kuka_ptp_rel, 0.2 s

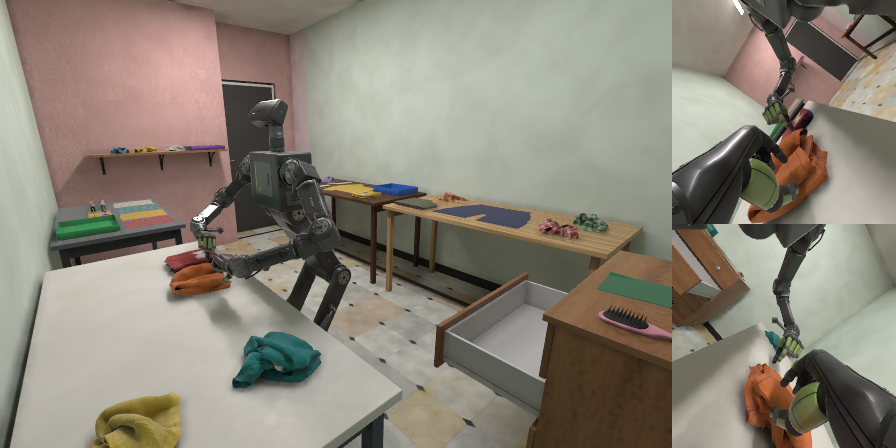R joints 19 54 -53 109 124 -38 -103, 341 -75 858, 23 57 -79, -15 82 55, 17, tips 15 24 124, 15 69 125, 7 43 74, -10 40 66, -22 39 59. L joints 21 57 -54 101 136 -45 -115, 354 122 846, 21 -58 -79, 16 82 -55, 17, tips 15 -24 124, 15 -69 126, 6 -44 74, -10 -40 66, -21 -39 60. Torso joints 458. Base. Camera 704 1317 1370, -58 -77 -27, -80 61 -2

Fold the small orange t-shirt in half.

R: PTP_REL {A1 0.10, A2 -0.72, A3 -0.46, A4 -0.36, A5 -0.59, A6 0.34, A7 0.13}
L: PTP_REL {A1 -0.03, A2 -0.65, A3 -0.27, A4 -0.30, A5 -0.44, A6 0.30, A7 -0.01}
L: GRIP(16.9)
